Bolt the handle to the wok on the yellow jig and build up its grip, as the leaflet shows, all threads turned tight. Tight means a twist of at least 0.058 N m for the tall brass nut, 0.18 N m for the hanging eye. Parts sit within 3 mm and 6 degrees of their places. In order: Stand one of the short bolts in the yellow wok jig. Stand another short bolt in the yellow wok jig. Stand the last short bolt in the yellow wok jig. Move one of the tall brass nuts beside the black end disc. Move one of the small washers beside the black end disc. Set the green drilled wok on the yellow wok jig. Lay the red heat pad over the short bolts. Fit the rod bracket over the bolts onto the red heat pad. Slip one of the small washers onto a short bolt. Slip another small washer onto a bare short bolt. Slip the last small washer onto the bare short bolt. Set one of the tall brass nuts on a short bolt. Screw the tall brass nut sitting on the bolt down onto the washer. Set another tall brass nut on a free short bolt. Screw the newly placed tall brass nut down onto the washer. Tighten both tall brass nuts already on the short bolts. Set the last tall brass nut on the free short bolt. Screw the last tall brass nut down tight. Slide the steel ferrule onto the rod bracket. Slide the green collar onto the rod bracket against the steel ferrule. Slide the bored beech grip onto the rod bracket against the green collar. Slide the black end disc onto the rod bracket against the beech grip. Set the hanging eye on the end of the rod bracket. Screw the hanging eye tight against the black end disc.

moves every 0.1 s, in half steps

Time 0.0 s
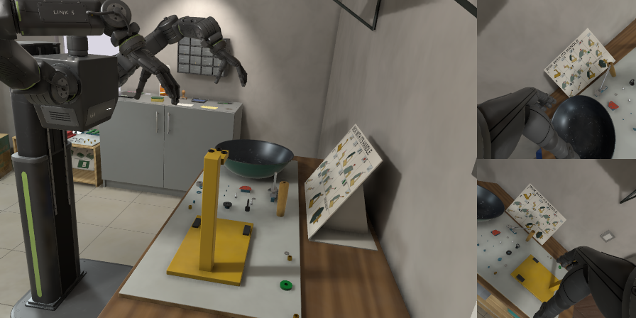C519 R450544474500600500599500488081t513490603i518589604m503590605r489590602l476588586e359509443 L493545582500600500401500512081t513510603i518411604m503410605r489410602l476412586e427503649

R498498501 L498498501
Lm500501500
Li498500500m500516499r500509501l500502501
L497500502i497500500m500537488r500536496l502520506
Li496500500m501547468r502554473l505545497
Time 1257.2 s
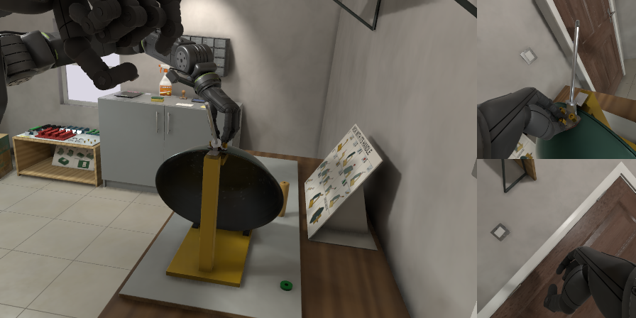C519 R483510320563577491576436489011t514523591i514556592m505536562r492534555l483533550e385527285 L492559444501598482417511555000t512467604i518451606m503459603r489459602l477458592e419509516

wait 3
Lt503489497i499508498
L497500499t501500500i500501500
Lt500501500i500499500m500499500r500499500l500499500
Lt500501499i500498499m500498500r500498500l500498500
Lt500502499i500497499m500496500r500497500l500497500
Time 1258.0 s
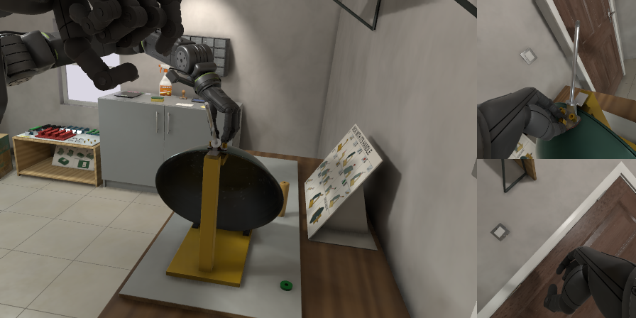C519 R483510320563577491576436489011t514523591i514556592m505536562r492534555l483533550e385527285 L492559444501598482417511555002t512469604i517450606m503458603r489458602l477457592e419509516

Lt500503500i500496500m500496500r500496500l500496500
Lt500504500i500493500m500496500r500496500l500496500
Lt500504500i500493501
L497498499t500502500i500492501l500498500
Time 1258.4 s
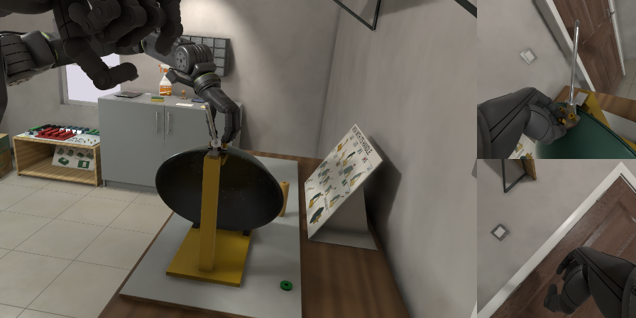C519 R483510320563577491576436489011t514523591i514556592m505536562r492534555l483533550e385527285 L492559444501598482417511555008t511472604i517449605m503453603r489454602l477453592e419509516

L497496499i500492501
L498490501i500491501
L499484498i501491502
L499482498506482501500
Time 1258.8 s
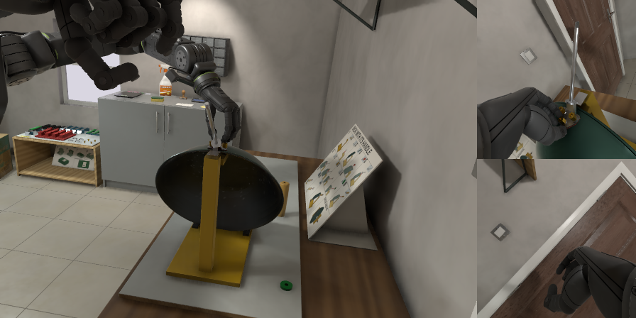C519 R483510320563577491576436489011t514523591i514556592m505536562r492534555l483533550e385527285 L491558444501598483417511555010t512473604i517447605m503453603r489453602l477452592e418509516

L498484494511452502500i501491502
L498490494517424503500
L500492493519406504500i500494501
L503494493519400507500i500501500m500498501r500498500l500498500e544444425
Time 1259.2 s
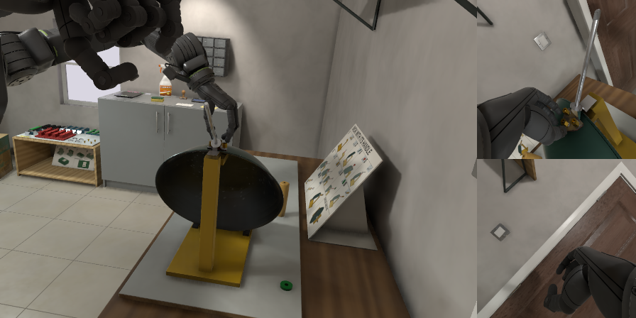C519 R483510320563577491576436489011t514523591i514556592m505536562r492534555l483533550e385527285 L492556443503600491403505524015t512473604i518439607m503453603r489453602l477452592e421503512

L502494496516398509500t501500500i500507499m500497501r500494500l500494500
L501494497512414507500i500509499m500496502
L497496499508446504500
Lm500498501
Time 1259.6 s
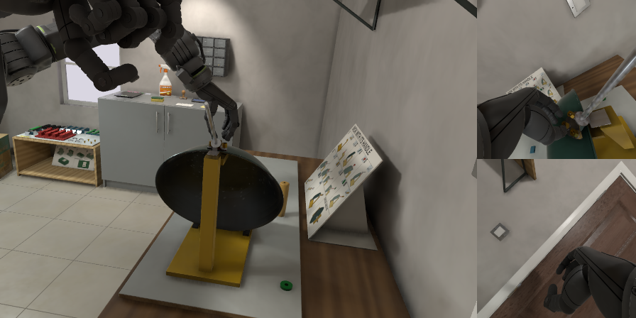C519 R483510320563577491576436489011t514523591i514556592m505536562r492534555l483533550e385526285 L492556443500600499403500475012t512473604i518447606m503449605r489448602l477446592e427496500

hold
hold
hold
hold
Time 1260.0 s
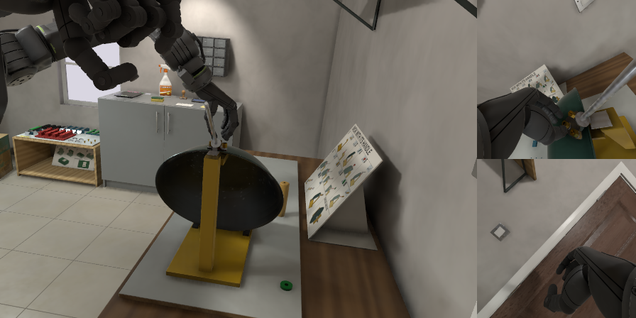C519 R483510320563577491576436489011t514523591i514556592m505536562r492534555l483533550e384526285 L492556443500600500404500472012t512473604i518448606m503448605r489447602l477446592e428496499

hold
L497500502500502500500
hold
L495504503
L496508501500502500500
